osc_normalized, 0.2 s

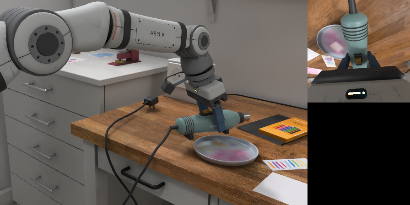R 183 808 61, 15 34 -93, -91 42 1, 52. Camera 596 67 366, -61 74 -30, 76 64 3

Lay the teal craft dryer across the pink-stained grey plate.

[0.196, -0.029, 0.001, -0.007, -0.013, -0.158, 0.23]
